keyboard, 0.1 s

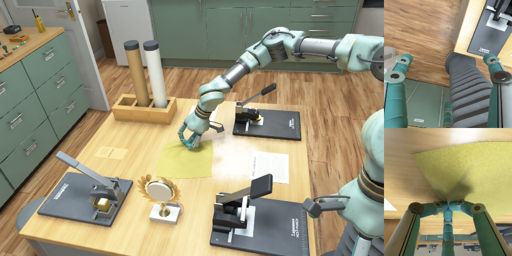R -80 744 861, -43 90 1, -53 -24 -81, 0, tips 0 -9 142, 7 5 142, -5 3 141. L 236 488 272, 0 100 0, -52 0 85, 142, tips 0 82 147, 71 -41 147, -71 -41 147. Camera 756, -5 61 79, 100 8 0

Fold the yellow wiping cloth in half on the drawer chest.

R> thumb 0 2 -1 index -1 -1 0 middle 1 0 -1
